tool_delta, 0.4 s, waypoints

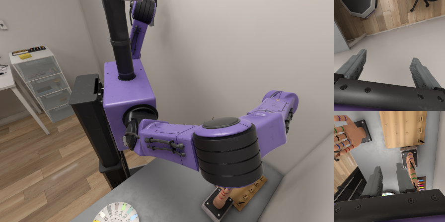R 304 492 373, -17 98 6, 61 15 -78, 32. L -104 219 1081, 0 100 0, -28 0 96, 94. Base. Camera 816, 1 66 75, 100 -1 0

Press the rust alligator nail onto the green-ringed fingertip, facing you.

R467614553498498501500 L500500500500500500500 B500500500
